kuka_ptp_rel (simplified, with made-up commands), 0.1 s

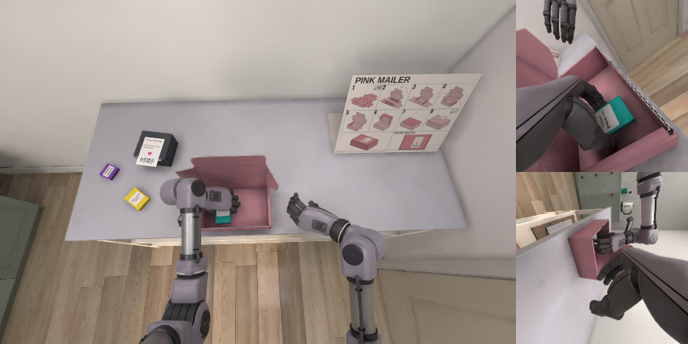R joints -25 1 132 47 -65 -113, 372 -150 900, 77 7 -64, -5 100 4, 40, tips 15 19 124, 23 74 125, 5 74 125, -13 74 121, -34 75 109. L joints 3 -9 99 28 -99 -84, 387 115 801, 0 0 -100, -1 100 0, 54, tips 15 -9 124, 23 -78 125, 5 -78 125, -14 -77 122, -33 -73 109. Torso joints 597. Base. Camera 216 -2 1605, 36 -1 -93, -3 -100 0

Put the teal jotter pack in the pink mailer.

R: GRIP(39.3)
L: GRIP(65.5)
L: SET_thumb({thumb_x 0.0, thumb_y 2.9, thumb_z 0.0})
L: SET_index({index_x 0.5, index_y -4.3, index_z -0.1})
L: SET_middle({middle_x 0.0, middle_y -4.4, middle_z -0.1})
L: SET_ring({ring_x -0.5, ring_y -4.8, ring_z -0.1})
L: SET_little({little_x -0.6, little_y -5.2, little_z 0.0})
